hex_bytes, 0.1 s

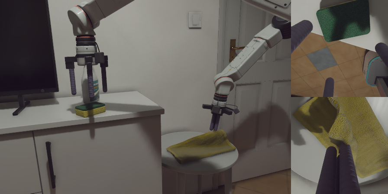R 342 404 1031, -14 99 5, 47 11 -87, 8. L -197 132 720, 0 100 0, 66 0 75, 110. Camera 1020, -1 21 98, 100 3 0

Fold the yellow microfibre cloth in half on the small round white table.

7DF8487D4800800800FFC8008008008008008000D7
